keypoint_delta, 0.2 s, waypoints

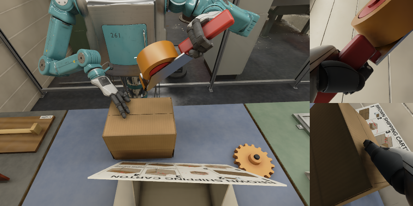R -179 464 426, 3 96 -28, 66 -23 -71, 30, tips 55 104 74, 27 144 97, 4 153 102. L 123 180 324, 17 43 -89, 77 50 39, 0, tips 41 -72 97, 18 -31 77, 5 -41 83. Base. Camera 616, -2 71 70, 100 2 0

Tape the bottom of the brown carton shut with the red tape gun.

R501506497504496497484506518t500500499i501495505m500495506 L468498488476464480472466488t496485484i499503491m500501500 B500500500
